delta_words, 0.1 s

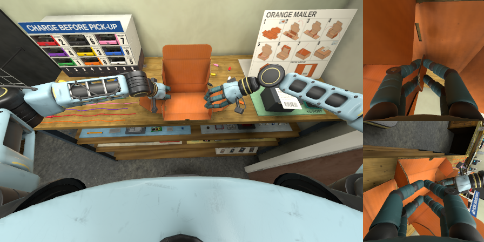R 112 413 317, -73 67 8, -68 -72 -13, 0, tips 19 -5 130, 19 7 131, -19 6 131, -19 -6 131. L -86 467 405, 24 82 53, -97 21 12, 0, tips 19 5 130, 19 -8 131, -19 -8 131, -19 5 130. Base. Camera 1353, 0 88 48, 100 0 0

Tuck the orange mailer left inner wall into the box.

R left 3 down 4 away 28 tipaway 0t500501500i500494497m500495497r500505497 L down 3 near 1 tipaway 0 open 1t500482491i500531478m500532477r500471480 B500500500
